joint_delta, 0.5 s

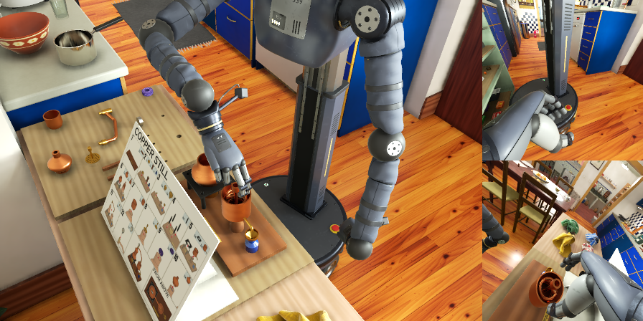R joints 72 7 -81 80 76 -55 -2, 509 155 1013, -6 4 -100, 30 95 2, 74, tips 15 2 125, 23 91 125, 6 91 125, -10 40 66, -22 40 59. L joints 9 26 -38 26 70 -81 -120, 113 367 584, -58 21 -79, 33 94 1, 37, tips 15 -21 124, 21 -72 126, 4 -73 125, -13 -73 121, -28 -75 109. Torso joints 796. Base. Camera 1017 637 1758, -53 -48 -70, -67 74 0

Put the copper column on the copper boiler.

R516679520727417454704499t500501500i500500500m500500500r500500500l500500500 L503498500492500501496501t500500500i500500500m500500500r500500500l500500500 B500500500
